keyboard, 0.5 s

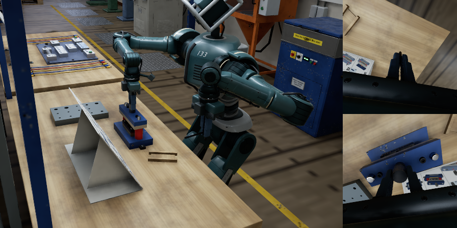R -147 652 1429, 0 100 1, 32 1 -95, 29. L 136 569 1050, 0 100 0, 58 0 -81, 5. Base. Camera 809, 2 43 90, 100 -4 0

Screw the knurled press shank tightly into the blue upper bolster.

R> k1 e60 x29 L> x5
